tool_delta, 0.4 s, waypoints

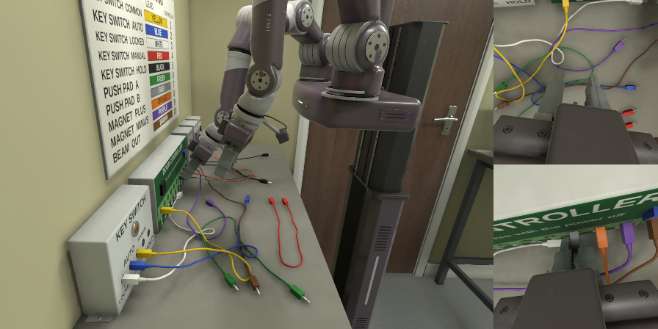R -176 356 820, -56 83 1, 0 -1 100, 11. L -43 250 616, -36 93 10, 26 -1 97, 31. Base. Camera 419, 1 36 93, 100 -4 0

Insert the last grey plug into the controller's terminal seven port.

R502499502501502500510 L504499503500500500500 B501500500
